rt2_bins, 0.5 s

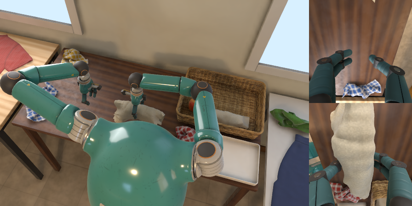R 356 136 886, 0 0 -100, 100 2 0, 64, tips 0 -47 145, 12 33 147, -12 35 146. L 337 398 900, -1 0 -100, -100 1 1, 40, tips 0 29 145, 12 -28 147, -12 -28 146. Base. Camera -385 -152 2050, 56 15 -81, 28 -96 2

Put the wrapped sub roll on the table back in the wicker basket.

0 136 125 153 129 128 127 156 128 128 128 128 128 128 128 128 128 128 128 128 128 128 128 174 128 128 128 128 128 128 128 128 128 128 128 128
